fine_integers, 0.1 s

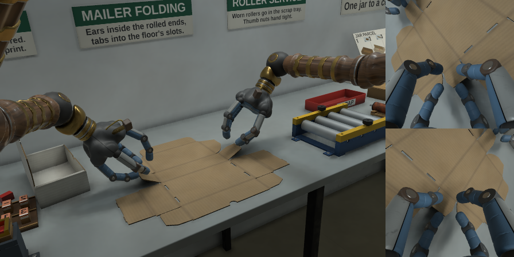R 688 -171 861, 1 66 -75, 100 -1 0, 43, tips 0 -32 179, 31 0 179, 0 31 179, -32 0 178. L 687 154 862, 0 -66 -75, -100 0 0, 43, tips 0 31 179, 31 0 179, 0 -31 179, -30 0 177. Base. Camera -94 362 1283, 83 -41 -38, -47 -88 -8
68778,-17103,86066,-18113,-18027,-6800,4311,0,-3152,17861,3120,2,17909,0,3119,17909,-3191,-42,17815,68746,15393,86179,18063,-18023,6786,4262,0,3088,17856,3120,1,17909,0,-3134,17901,-3002,21,17744,0,0,0

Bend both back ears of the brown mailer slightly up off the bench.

68657,-16426,86675,-18101,-18140,-6623,4279,0,-3074,17860,3045,3,17902,0,3045,17903,-2091,58,17415,68524,14721,86773,18187,-18144,6627,4258,0,3010,17855,3130,1,17905,0,-3146,17897,-2173,12,17584,9,-1,1
